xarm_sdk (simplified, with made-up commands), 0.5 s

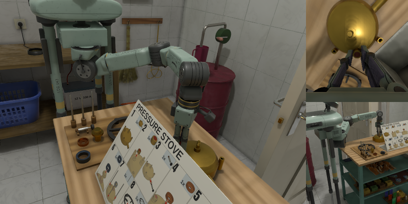R 785 177 102, 0 0 -100, 62 -79 0, 22. Base. Camera 1225 -196 563, -76 43 -49, 46 89 7
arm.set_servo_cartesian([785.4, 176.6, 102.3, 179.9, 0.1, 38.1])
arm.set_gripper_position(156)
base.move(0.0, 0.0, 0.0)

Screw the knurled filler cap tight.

arm.set_servo_cartesian([786.3, 176.4, 102.3, 179.7, -0.4, 24.4])
arm.set_gripper_position(1)
